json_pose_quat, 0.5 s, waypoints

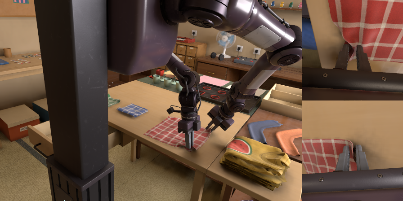R 538 -133 799, 15 47 -87, -1 -88 -47, 12. L 349 -122 799, -1 -17 -99, 100 -1 0, 15. Base. Camera -403 -441 1332, 75 54 -39, 60 -80 6
{"right": {"position": [0.538, -0.133, 0.799], "rotation": [0.243, -0.967, 0.023, -0.073], "gripper": 0.012}, "left": {"position": [0.349, -0.122, 0.799], "rotation": [0.057, 0.708, 0.701, -0.061], "gripper": 0.015}, "base": [0.000, 0.000, 0.000]}

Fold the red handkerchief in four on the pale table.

{"right": {"position": [0.539, -0.142, 0.801], "rotation": [0.240, -0.968, 0.021, -0.075], "gripper": 0.024}, "left": {"position": [0.342, -0.121, 0.800], "rotation": [0.058, 0.704, 0.705, -0.064], "gripper": 0.041}}
